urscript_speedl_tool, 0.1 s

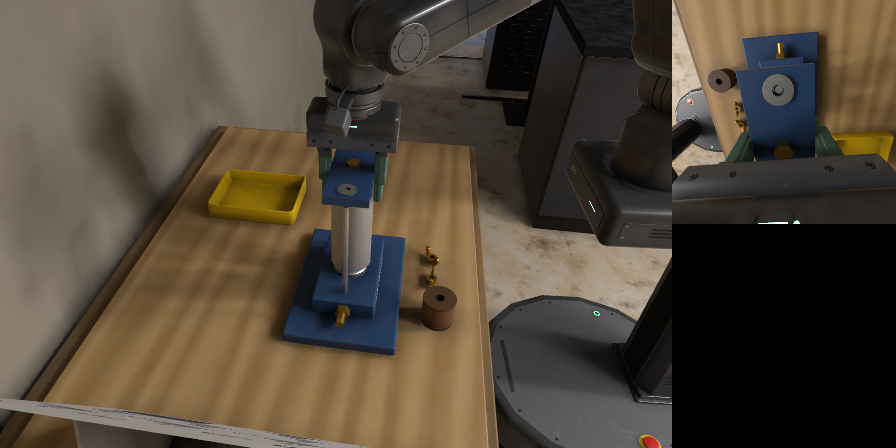R 22 404 582, 0 100 0, -99 0 16, 58. Base. Camera 1408, 0 62 78, 100 0 0

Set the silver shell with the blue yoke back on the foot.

speedl(in_tool([0.001, 0.001, 0.023, 0.00, 0.00, 0.00]), a=5)
rq_move(145)
set_base([0.000, 0.000, 0.00])
